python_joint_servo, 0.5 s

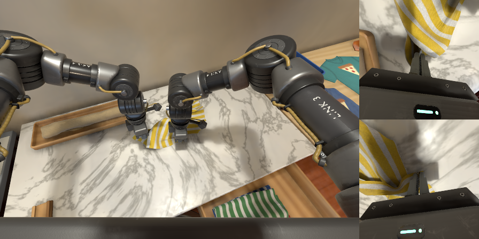R joints 87 -4 -118 86 -62 -1 87, 472 -1 834, 0 1 -100, -100 -6 0, 5. L joints 89 20 -115 104 -66 -7 103, 472 155 861, 0 1 -100, -94 -34 0, 2. Torso joints 779. Base. Head 0 54. Camera 122 0 1465, 58 0 -81, 0 -100 0
right.servo_j([1.517, -0.067, -2.063, 1.496, -1.074, -0.021, 1.516])
right.gripper.move(0.005)
left.servo_j([1.557, 0.343, -2.010, 1.810, -1.146, -0.114, 1.797])
left.gripper.move(0.002)
torso.move(0.779)
base.move(0.000, 0.000, 0.000)
head.move(0.001, 0.950)

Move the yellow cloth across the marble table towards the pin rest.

right.servo_j([1.513, -0.070, -2.065, 1.475, -1.072, -0.014, 1.504])
right.gripper.move(0.000)
left.servo_j([1.557, 0.343, -2.010, 1.808, -1.146, -0.113, 1.796])
left.gripper.move(0.000)
head.move(0.004, 0.950)
